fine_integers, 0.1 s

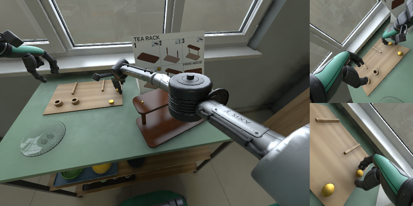R 688 73 23, 1 0 -100, 95 30 1, 40, tips 15 19 125, 24 73 126, 7 74 126, -10 40 66, -22 40 59. L 598 300 210, 1 0 -100, -95 30 -1, 42, tips 15 -18 124, 23 -75 125, 6 -75 126, -10 -40 66, -22 -39 59. Base. Head -11 41. Camera 135 -17 495, 65 -15 -75, -20 -98 2
68784,7321,2285,18604,25270,73,4012,1452,1860,12454,2407,7338,12583,667,7407,12561,-958,4020,6608,-2158,3956,5933,59792,29962,21038,-18546,25261,-114,4220,1490,-1814,12417,2337,-7528,12503,615,-7539,12557,-1021,-3980,6642,-2167,-3886,5930,0,0,0,-2001,7203

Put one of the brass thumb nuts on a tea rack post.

68663,7469,2242,18669,25223,64,1848,1459,3080,12452,2404,6393,12578,668,6477,12558,-963,4031,6553,-2144,3949,5867,59854,29965,21013,-18550,25265,-110,4186,1495,-1762,12458,2307,-7541,12553,606,-7545,12514,-1023,-3985,6659,-2120,-3937,5900,4,8,0,-1999,7203
